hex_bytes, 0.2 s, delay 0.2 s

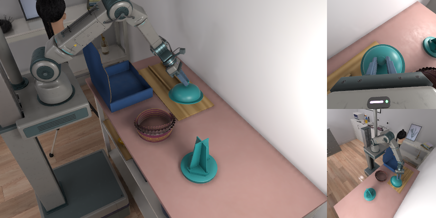R 113 949 1151, 62 74 -27, -19 -20 -96, 25. Base. Camera 1097, 0 70 71, 100 0 0

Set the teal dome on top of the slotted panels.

85B8457A26A98156D9FFF800800800
